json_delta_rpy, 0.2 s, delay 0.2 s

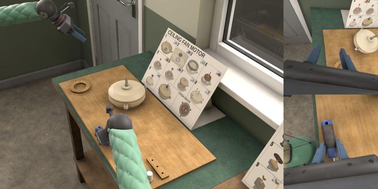R 598 -62 30, -2 62 -79, 100 4 1, 30. L 720 435 229, 66 -21 -72, -30 -95 1, 52. Base. Camera 259 -941 936, 40 70 -60, 87 -50 0

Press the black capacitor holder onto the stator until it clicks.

{"right": {"grip": 0.42}}
